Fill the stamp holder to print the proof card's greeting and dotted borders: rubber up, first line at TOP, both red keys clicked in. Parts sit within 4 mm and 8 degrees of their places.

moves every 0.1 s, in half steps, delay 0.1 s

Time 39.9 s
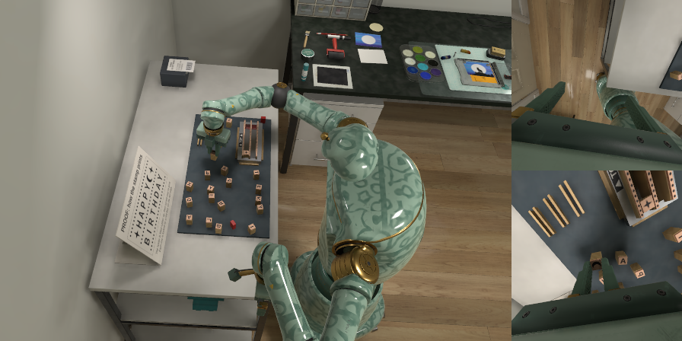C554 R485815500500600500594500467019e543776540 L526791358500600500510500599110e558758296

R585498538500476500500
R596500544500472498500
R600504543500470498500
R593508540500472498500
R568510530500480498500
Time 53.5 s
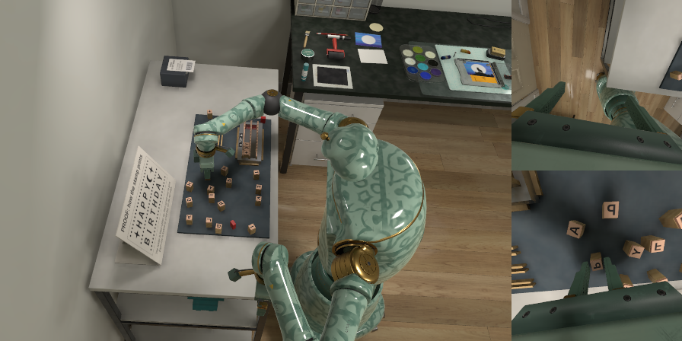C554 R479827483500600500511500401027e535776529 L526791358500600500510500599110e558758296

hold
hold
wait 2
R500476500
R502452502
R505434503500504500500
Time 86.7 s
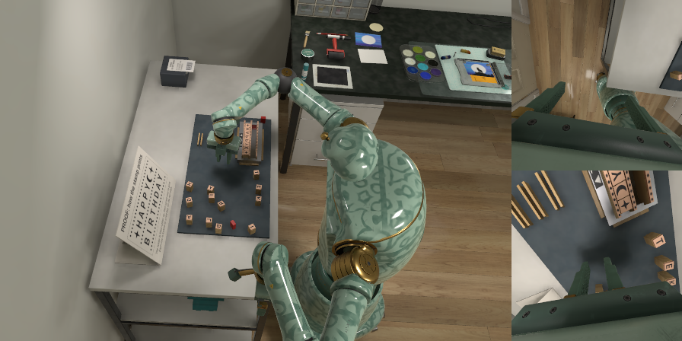C554 R493819489501600500597499476027e546761542 L526791358500600500510500599110e558758296

R452510386498514502500
R467514419
R482512455498504502500
R492506481
hold
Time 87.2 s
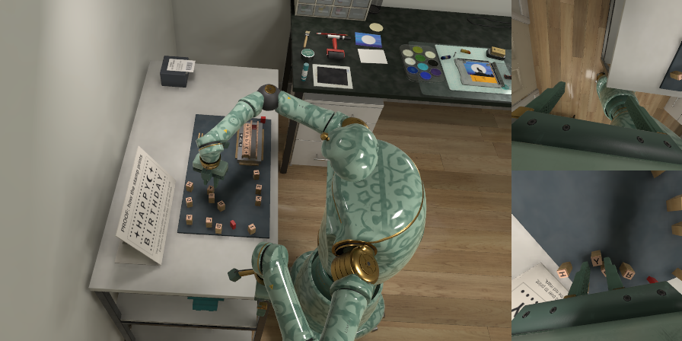C554 R484822467500600500595500468027e531763522 L526791358500600500510500599110e558758296

R500500500500502500500
hold
R500500500500500500500
R500500500
R500508500
R500516500
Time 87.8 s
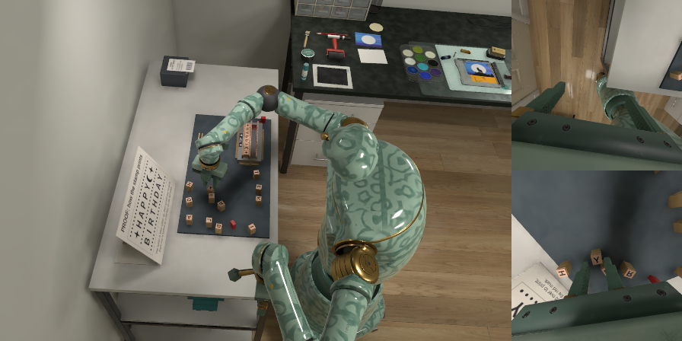C554 R483822467500600500595500468027e531763521 L526791358500600500510500599110e558758296

R500518500
R500516500
R500514500
R502510502
R502504502
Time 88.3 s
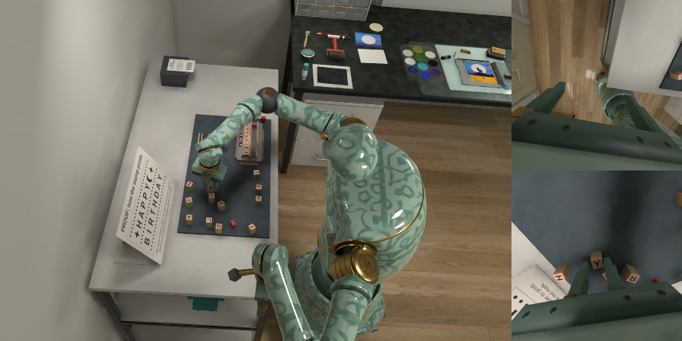C554 R483826467500600500595500468027e530766521 L526791358500600500510500599110e558758296

hold
hold
R500498500500500500473
hold
hold
hold
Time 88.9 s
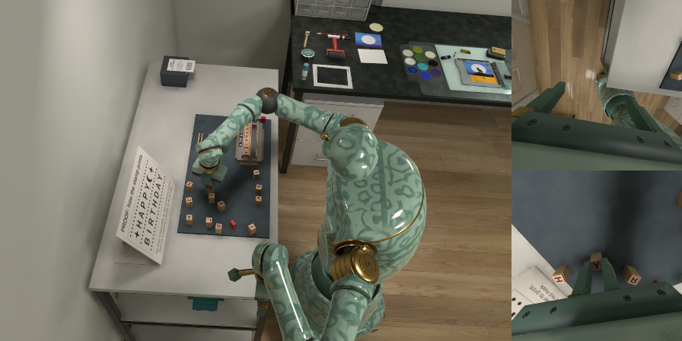C554 R483827467500600500595500468019e530766521 L526791358500600500510500599110e558758296

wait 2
R502476500
R502452500500498500500
R504436501500496500500
R510434508500490500500
R525454527500468500500
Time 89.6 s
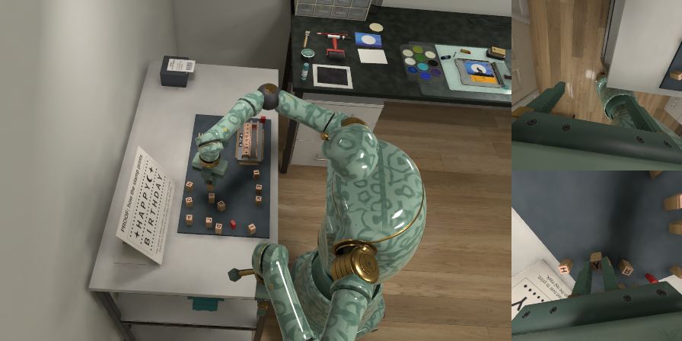C554 R483817467500600500595500470019e531761521 L526791358500600500510500599110e558758296

R544482548500440500500
R562498566500416500500
R572500576502402500500
R578500581502396500500
R578502581502396498500
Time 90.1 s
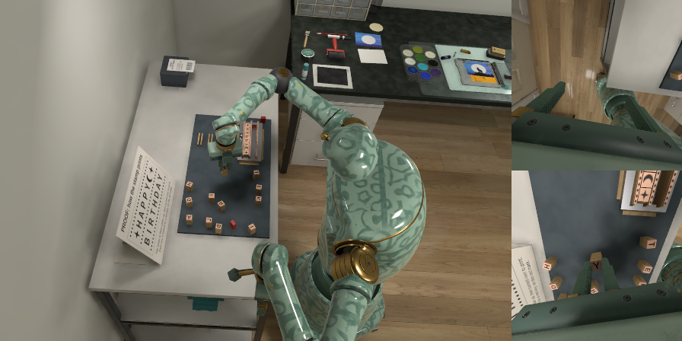C554 R497813482499600500594501535019e541755536 L526791358500600501510499599110e558758296

R578502583502394498500
R578500581502394500500
R575502577502398500500
R567506571502408498500
R546510551502436498500
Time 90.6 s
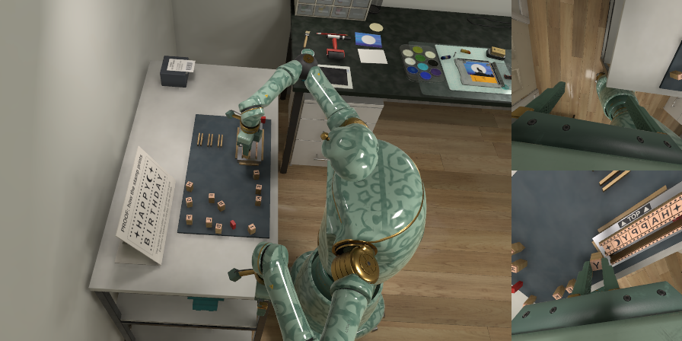C554 R517813502499600499528501596019e564754555 L526791358500600501510499599110e558758296

R527510531502462500500
R513506511502482500500
hold
hold
hold
